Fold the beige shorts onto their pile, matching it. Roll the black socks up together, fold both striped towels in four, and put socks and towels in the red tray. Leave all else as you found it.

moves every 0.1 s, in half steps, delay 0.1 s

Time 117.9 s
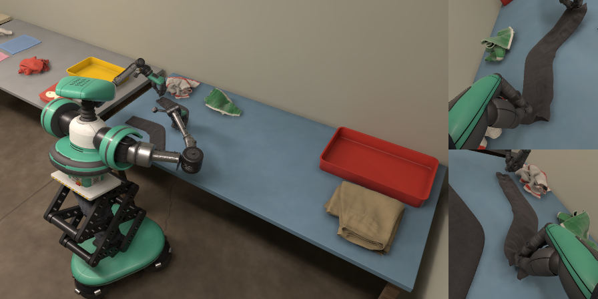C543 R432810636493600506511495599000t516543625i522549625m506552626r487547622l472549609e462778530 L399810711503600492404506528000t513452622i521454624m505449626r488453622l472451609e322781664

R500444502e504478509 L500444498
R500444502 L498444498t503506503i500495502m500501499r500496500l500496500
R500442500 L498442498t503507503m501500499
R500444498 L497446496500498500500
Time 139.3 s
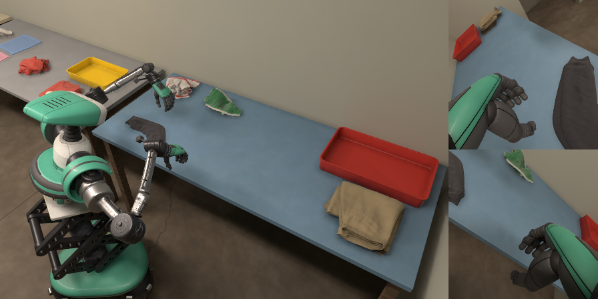C543 R441782530500600500555500583040t515519624i521574625m504575626r488575622l472577609e412762432 L415786644495600495425500566040t515481624i521425625m504426625r488425622l473423609e326772652

Le481454508
Le483454505
Le484454503
Le486456501
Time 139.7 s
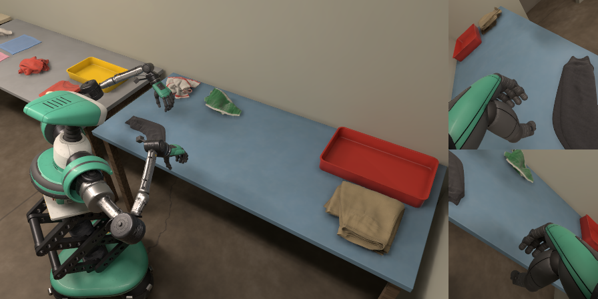C543 R441782530500600500555500583040t515519624i521574625m504575626r488575622l472577609e412762432 L415786644495600495425500566040t515481624i521425625m504426625r488425622l473423609e323763653

Le490460500
hold
L498500500
hold
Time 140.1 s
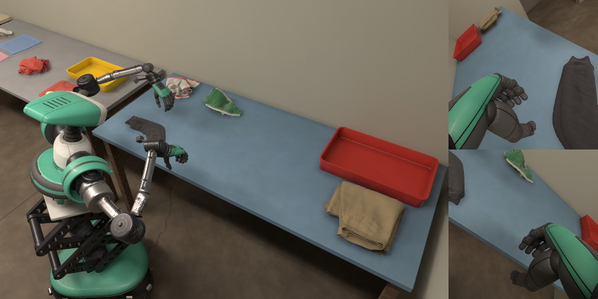C543 R441782530500600500555500583040t515519624i521574625m504575626r488575622l472577609e412762432 L415786644496600495425500566040t515481624i521425625m504426625r488425622l473423609e321755654

hold
L500500500
L500500498t500502500i500498500m500498500r500498500l500498500
L493504463500510502500t500507500i500493500m500492500r500493500l500493500
L482506418502522502500t500507500l500493500
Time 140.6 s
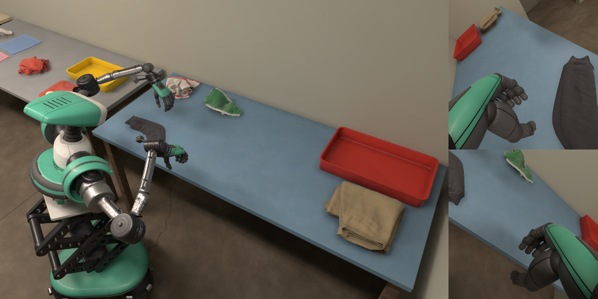C543 R441781530500600500555500583040t515519624i521574625m504575626r488575622l472577609e412762432 L415786644496600495425500566041t515481624i521425625m504426625r488425622l473423609e320755654

L477512390502532502500e498500500
L475514389502532502500e502498500
L476518395502532502500e510500498
L479522402502532502500e516504497
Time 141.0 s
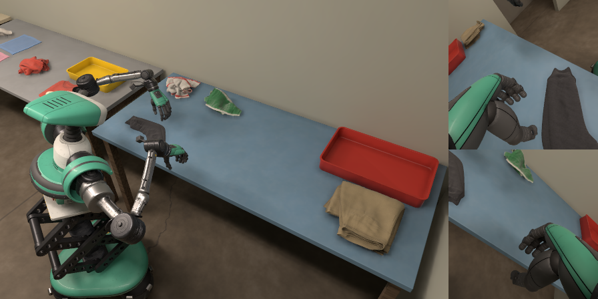C543 R441781530500600500555500583040t515519624i521574625m504575626r488575622l472577609e412762432 L411789626494600498438498578054t515488624i521419625m504418625r488418622l473416609e320755654

L483522412500534502500
L482526418500534502500
L484526426500532502500
L488528435502532502500
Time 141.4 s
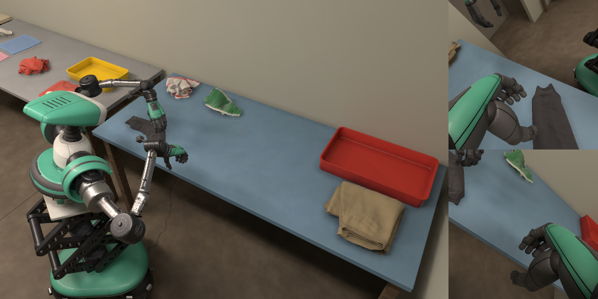C543 R441782530500600500555500583040t515519624i521574625m504575626r488575622l472577609e412762432 L407793608492600501457496590055t515488624i521419625m504418625r488418622l473416609e324757653

L492530445502532502500
L493530452502532502500
L495532462500528502500e533506490
L499534472500524502500
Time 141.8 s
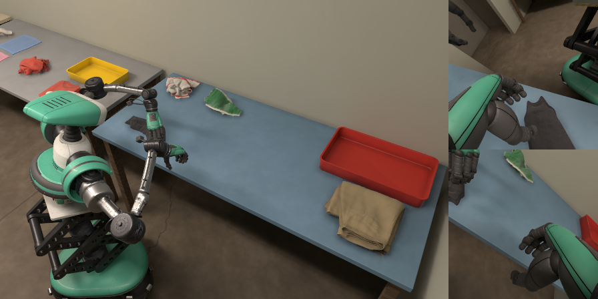C543 R441782530500600500555500583040t515519624i521574625m504575626r488575622l472577609e412762432 L405799596492600505479493597055t515488624i521419625m504418625r488418622l473416609e331759651

L500540480500514500500
L501546484
L500550488
L502550489500500500500
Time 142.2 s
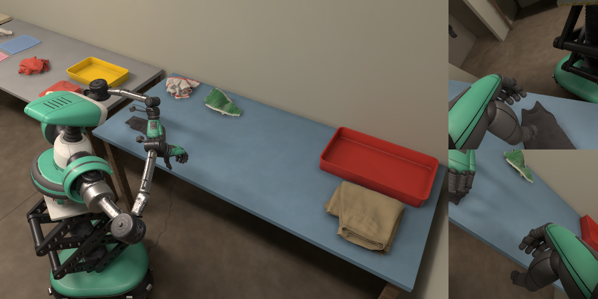C543 R441782530500600500555500583040t515519624i521574625m504575626r488575622l472577609e412762432 L405808592492599506490493599055t515488624i521419625m504418625r488418622l473416609e336761649

L500544492
L501536494e504508497
L500526498
L500518500
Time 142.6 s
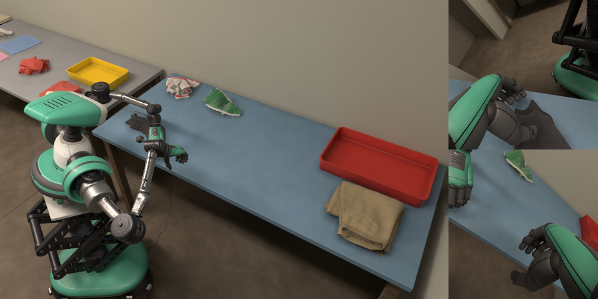C543 R441782530500600500555500583040t515519624i521574625m504575626r488575622l472577609e412762432 L406817590492599506490493599055t515488624i521419625m504418625r488418622l473416609e337765649

L498514500
L498512500
hold
L498510502
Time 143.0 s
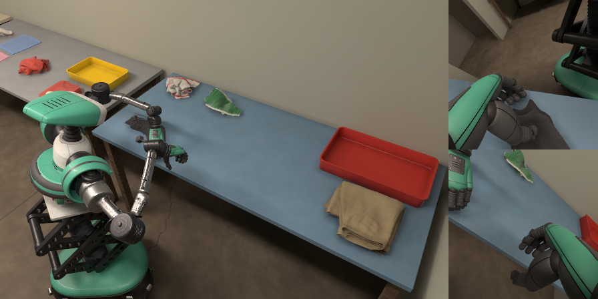C543 R441781530500600500555500583040t515519624i521574625m504575626r488575622l472577609e412762432 L406819590493600506490494599054t515488624i521419625m504419624r488418622l473416609e336766649

Lm500498502
hold
Li500499500m500497502
L499510504500500502500t500494500i500504500m500503501r500505500l500504500
L497508507496500501500i500505500l500505500
L498508511492498501500i500505500m500504501r500505500l500505500
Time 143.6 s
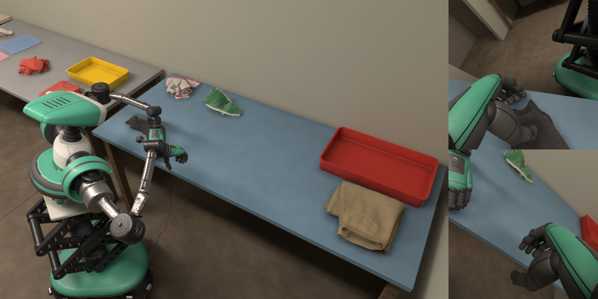C543 R441782530500600500555500583040t515519624i521574625m504575626r488575622l472577609e412762432 L406819589493600505490495599053t515488624i521419625m504420624r488419622l473417609e336766649

L498506511t500495500i500505500r500506500l500505500
L498506511i500505500m500504500r500506500l500505500
Lt500497500i500505500m500504500r500506500l500505500
L500508508t501497500i500504500m500504500r500506500l500505500
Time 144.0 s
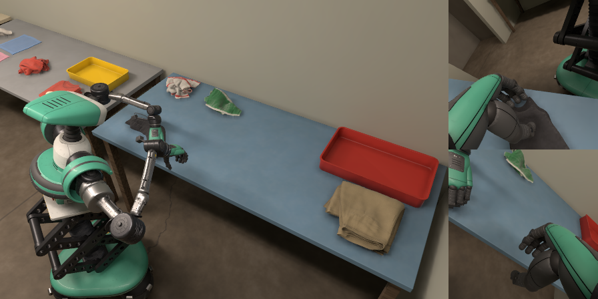C543 R441781530500600500555500583040t515519624i521574625m504575626r488575622l472577609e412762432 L405819591493600501489498599042t514482624i521426625m504424625r488427622l473424609e335767650

L498506509t500497500i500505500m500504500r500506500l500505500
L498506509i500504500m500504500r500506499l500505500
L498506509t500497501i500505500m500504501r500506499l500505500
Li500505500m500504501r500506500l500505500
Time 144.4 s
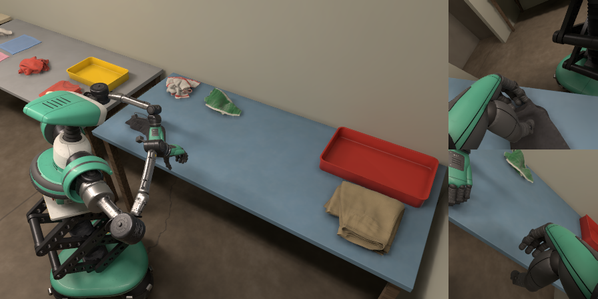C543 R441781530500600500555500583040t515519624i521574625m504575626r488575622l472577609e412762432 L405819592493600502489498599032t514477624i521432625m504429625r488435622l472430609e334767650

L498506509t500498501i500505500m500504500l500505500
L498508509t500496500i500505500m500505500r500505500l500505500
L498508509t500496500i500505500m500505500r500506500l500505500
L500508508t500496500i500505500m500505500r500505500l500505500
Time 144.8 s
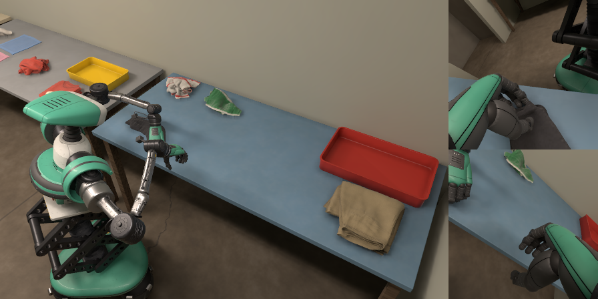C543 R441781530500600500555500583040t515519624i521574625m504575626r488575622l472577609e412762432 L405819593493600502489498599022t515472624i521438625m504434625r488441622l472437609e334767650

L500508508i500505500m500505500r500505500l500505500
L499506506t500497501i500506500m500505500r500506500l500505500
L497506507t500497501i500506500m500505500r500506500l500505500
L498508509t500496501i500506500m500505500r500505500l500505500
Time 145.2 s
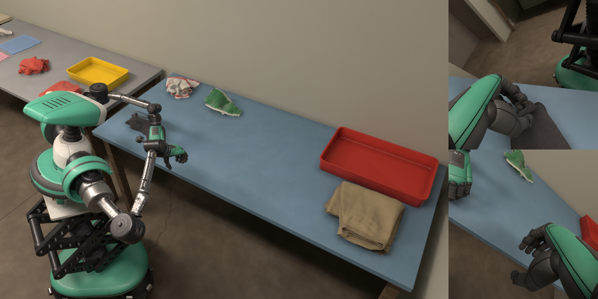C543 R441781530500600500555500583040t515519624i521574625m504575626r488575622l472577609e412762432 L405819594493600502489498599011t515468624i521444626m504440625r487448622l472443609e333767650

L498508509t500495500i500507499m500505500l500506500
Lt500494500i500507498m500506500
L499508504t500494500m500506500
Lt500499499i499503499m500506499
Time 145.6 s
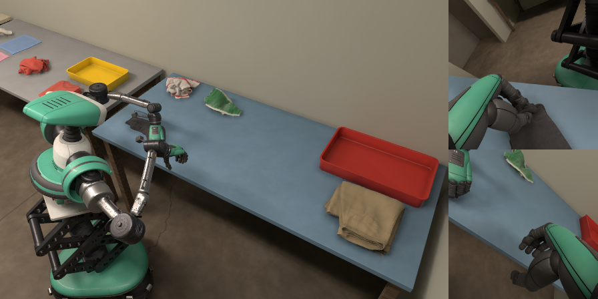C543 R441781530500600500555500583040t515519624i521574625m504575626r488575622l472577609e412762432 L405819595493600501489498599002t515464625i522448626m504446626r487452622l472450609e333767650

Lt501492498i499506498m500503498
Lt503474490i498515494m501508496
Lt505460480i497523489m501511494
Lt507454473i495527486m501514493
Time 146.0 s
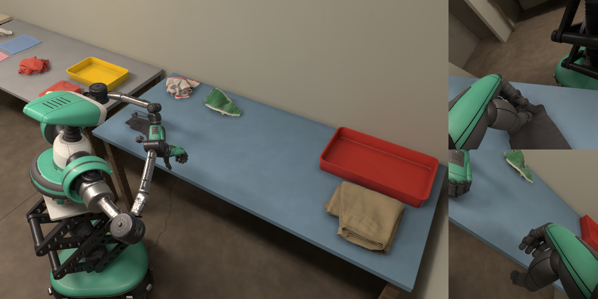C543 R441781530500600500555500583040t515519624i521574625m504575626r488575622l472577609e412762432 L405819596493600501489498599000t515462625i523449626m504449626r487453622l472451609e333767650

Lm501513492
hold
Lt507455473i495528485m501514492
hold
hold
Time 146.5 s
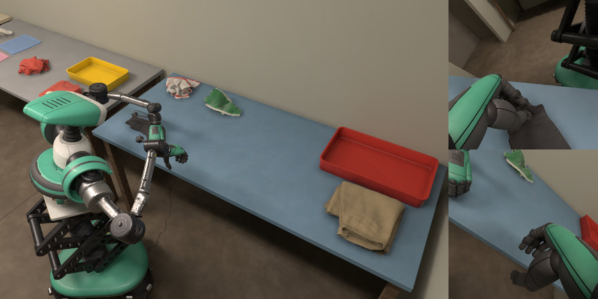C543 R441781530500600500555500583040t515519624i521574625m504575626r488575622l472577609e412762432 L405819596493600501489498599000t514461625i522449626m503449626r487453622l472451609e332767650

Lt507455473
hold
L499502504494500499500
L500494508483500497500
L500486512475500497500
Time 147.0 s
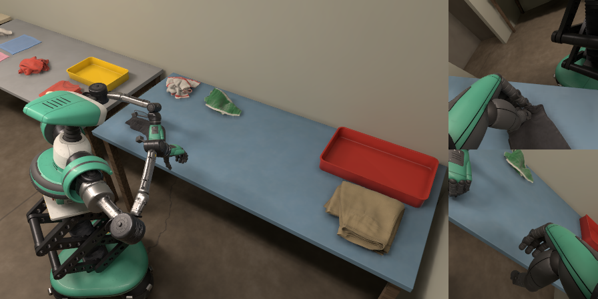C543 R441782530500600500555500583040t515519624i521574625m504575626r488575622l472577609e412762432 L405818596493600499489500599000t514460625i522448626m502450625r487453622l472451609e332767650

L498480513473500495500
L498478513473500495500
L498480511473500495500e483508505
L500484508479500498500e488504502
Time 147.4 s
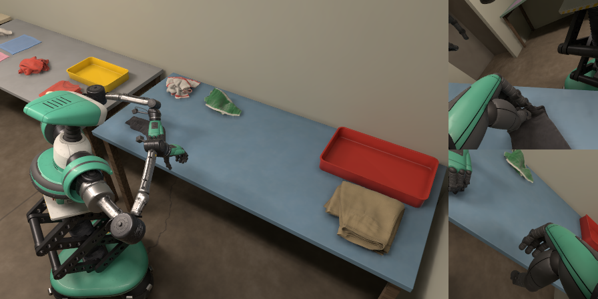C543 R441781530500600500555500583040t515519624i521574625m504575626r488575622l472577609e412762432 L405814598496598480490519598000t514460625i522448626m502450625r487453622l472451609e328771652

hold
L500496500
hold
hold
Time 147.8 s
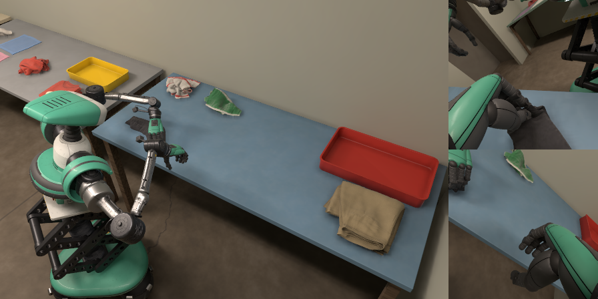C543 R441781530500600500555500583040t515519624i521574625m504575626r488575622l472577609e412762432 L405813598497596474490526596000t514460625i522448626m502450625r487453622l472451609e326771652

hold
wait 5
L498500502498500498500
L499498506489500498500
L498498513481500497500
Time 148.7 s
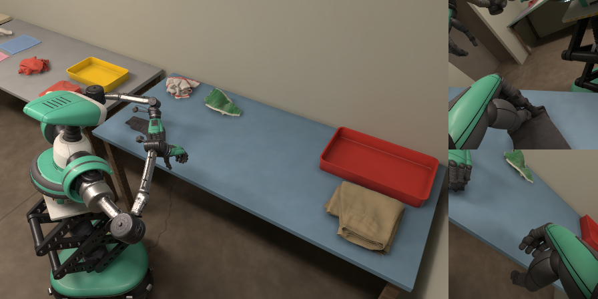C543 R441781530500600500555500583040t515519624i521574625m504575626r488575622l472577609e412762432 L405813598498596473490527596000t514460625i522448626m502450625r487453622l472451609e326771652

L497500517477498496500
L497502519475498497500
L497502517473500497500
L497502517473500497500
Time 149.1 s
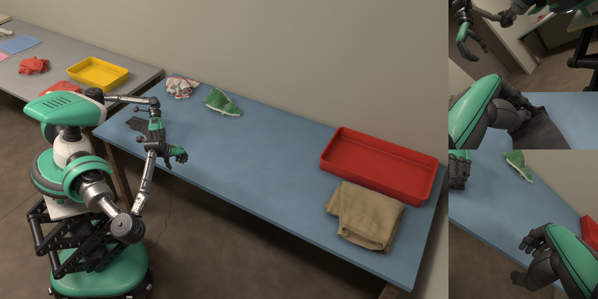C543 R441781530500600500555500583040t515519624i521574625m504575626r488575622l472577609e412762432 L404813601500591458490542590000t514460624i522448626m502450625r487453622l472451609e324775652

L497502517475500495500
L497502517475498495500
L497506515475498495500e493534493
L499508514475498495500e494542491
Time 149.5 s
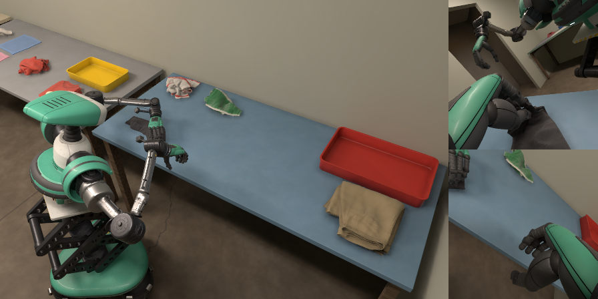C543 R441781530500600500555500583040t515519624i521574625m504575626r488575622l472577609e412762431 L404813604503581442491558581000t514460624i523448626m502450625r487453622l472451609e322780651

L499512514475498495500e495546487
L499512514477498496500e495542487
L498508511485498497500e496526491
hold
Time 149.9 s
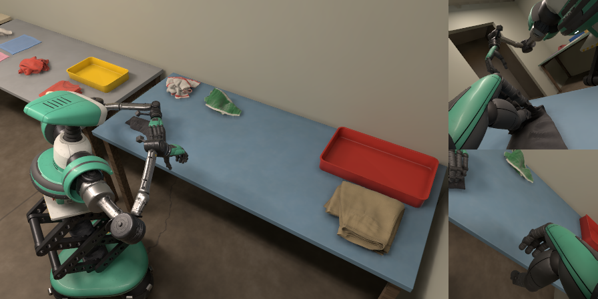C543 R441782530500600500555500583040t515519624i521574625m504575626r488575622l472577609e412762432 L404814607507570429493571570000t514459624i523448626m501450626r487453622l472451609e321788649

L500500500
hold
hold
hold
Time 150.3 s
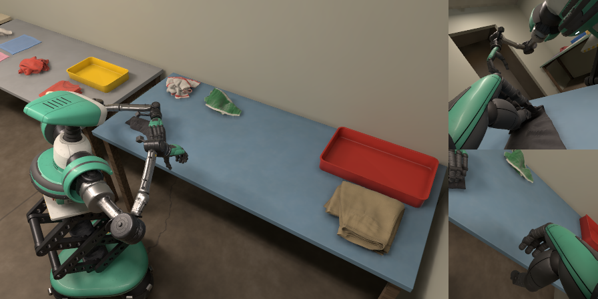C543 R441781530500600500555500583040t515519624i521574625m504575626r488575622l472577609e412762432 L404815607508569428493572569000t514459624i523448626m501450626r487453622l472451609e321789649

L498498502504500501500t506463479i496523488m503509494r500496500l499497501
L499496506506500501500t503488494i498503497m502493499r499485502l498487502e498502500
L500496508508500500500t501517500i499481500m501478500r499476501l499475501e498504498
L500496508508500500500t501528501i499479500m500474501r500473500l501475499e498504498
L500494508508500500500t501532501i499477498m502479499r501485499
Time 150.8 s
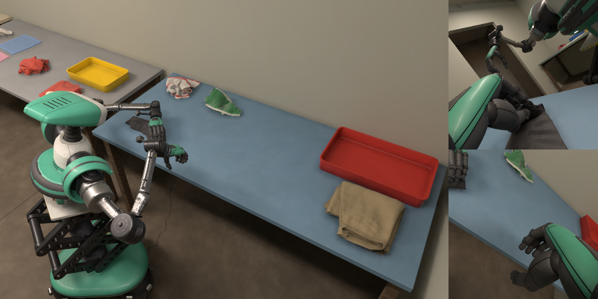C543 R441782530500600500555500583040t515519624i521574625m504575626r488575622l472577609e412762432 L404815608507572431492569572003t514459623i522442626m503440625r487439623l470437611e321790649

L498494509508500500500t500516500i499488499m502490499r501491498l502491498
L498494509509500502500t500508500m501497500l501495499
L499496506509500502500i500499500
L501494504508500500500t500505500m500501500r500499500
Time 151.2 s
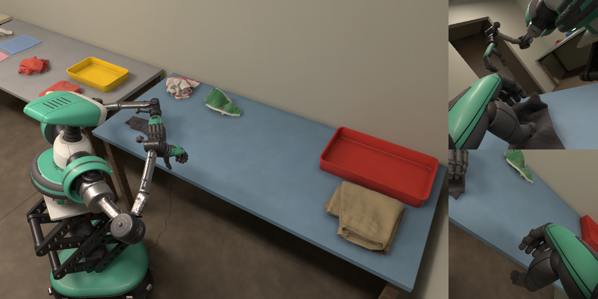C543 R441782530500600500555500583040t515519624i521574625m504575626r488575622l472577609e412762432 L403813610507576435492565576049t515484624i521420625m504420625r488421621l472419609e321788649

L499494504508500500500
L499492504508500500500
L498492502510500500500
L500490500513500502500t500499500
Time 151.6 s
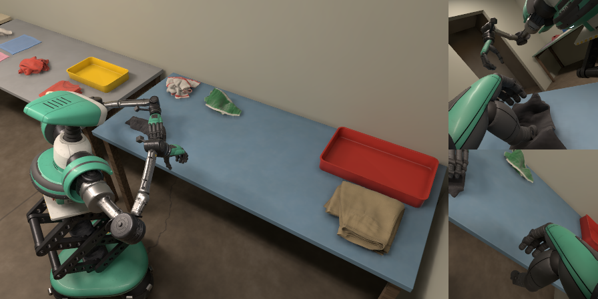C543 R441782530500600500555500583040t515519624i521574625m504575626r488575622l472577609e412762432 L403813611506580440491560579053t515488624i521420625m504421625r488420621l472418609e320787650

L500490498516500501500t500497500
L502488498521500502500t500495500i500501500m500501500r500504500l500505500
L502486498525500501500t500491500i500504500m500502500r500506500l500506500
L501486496527500503500t500500501i500500501m500499500r500499500l500499500
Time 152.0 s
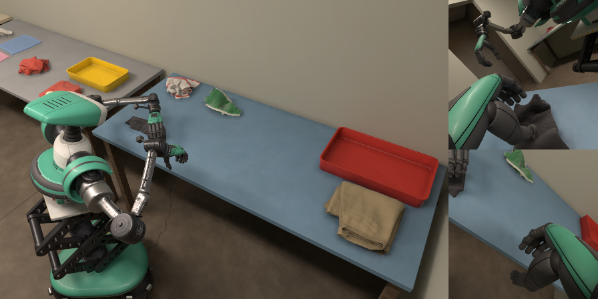C543 R441782530500600500555500583040t515519624i521574625m504575626r488575622l472577609e412762432 L403811611505586449491551585050t515486624i521420625m504421625r488421621l472419609e320784651

L499486496527500503500t500502500i500499500m500499500
L499484496527500503500
L499482496527500503500
L499482496529502503500
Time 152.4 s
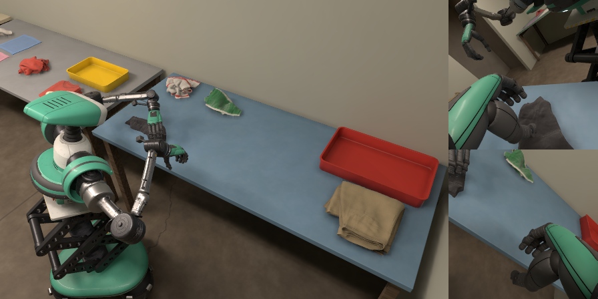C543 R441782530500600500555500583040t515519624i521574625m504575626r488575622l472577609e412762432 L403809611503594466490534593049t515485624i521421625m504421625r488421621l472419609e321780652

L501484496527502503500e511470504
L502490498516500501500e507480503
hold
hold
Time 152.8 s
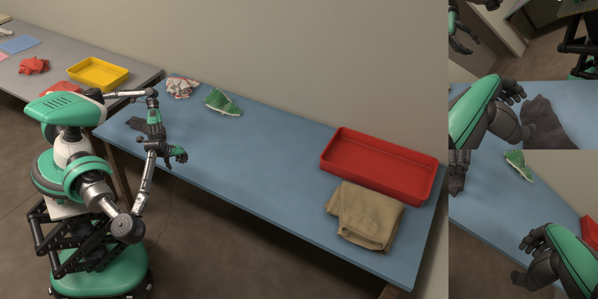C543 R441782530500600500555500583040t515519624i521574625m504575626r488575622l472577609e412762432 L404806611502598483490517598050t515485624i521421625m504421625r487420621l472418609e323775652

hold
hold
L499500474507500503500t500497500i500502500m500503500r500503500l500503500
L499504449513500506500t500495500m500501500r500504500l500504500
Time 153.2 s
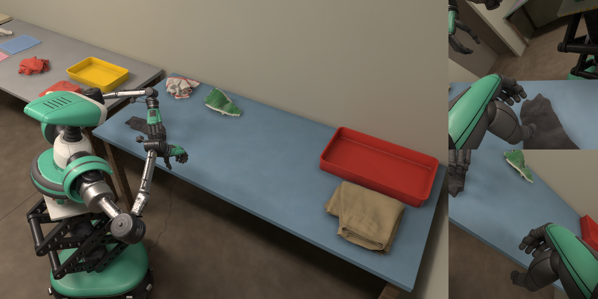C543 R441782530500600500555500583040t515519624i521574625m504575626r488575622l472577609e412762432 L404806611502598483490517598050t515485624i521421625m504421625r487420621l472418609e323775652

L499508439518502509500t501485498i500507499m500504499l500503500
L500512447518502509500t500499500i500501500m500501500
L500516459518500507500t500491499i500506500m500504500
L501518471515500505500t499506501i500499501m500501501
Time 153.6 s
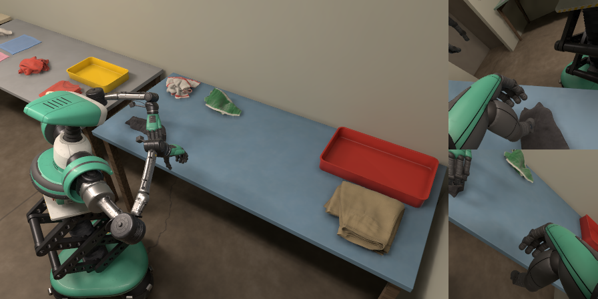C543 R441782530500600500555500583040t515519624i521574625m504575626r488575622l472577609e412762432 L403808601496600494490506599036t516476623i521426625m504424625r488424621l472422609e327774651

L499524484511500506500
L500528492507500505500m500499500
L500532498504500501500
L500532500e498504498
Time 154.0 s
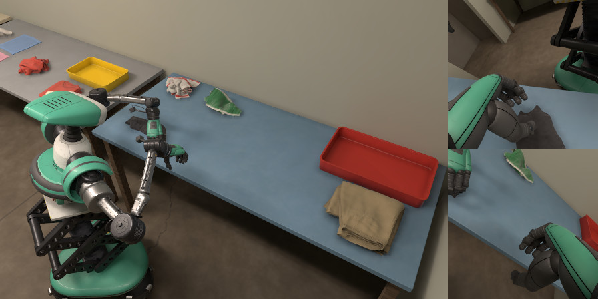C543 R441782530500600500555500583040t515519624i521574625m504575626r488575622l472577609e412762432 L403813597492600502489497599041t515481624i521425626m504425625r488424621l472422609e331775650

L498528500
L498520500
L498516500
L500510500
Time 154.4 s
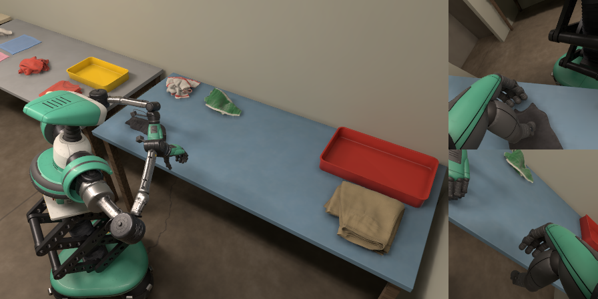C543 R441781530500600500555500583040t515519624i521574625m504575626r488575622l472577609e412762432 L403818597493600503489496599042t515482624i521425626m504425625r488424621l472422609e331776650

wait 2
Lt501500500
Lm500499501
hold
L500506502498500500500t500495500i500506500m500504501r500505500l500506500
L499506504496500501500
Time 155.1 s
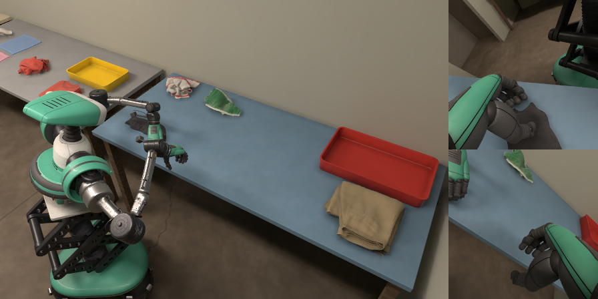C543 R441782530500600500555500583040t515519624i521574625m504575626r488575622l472577609e412762432 L403819597493600503489496599042t515482624i521425626m504425625r488424621l472422609e330776650

L500506508i500506499m500504500r500505500l500505500
L500506508t500495500i500506500m500505500r500505500l500505500
L499506506m500505500r500505500l500505500
L499506506t500497500i500504500m500505500r500505500l500505500
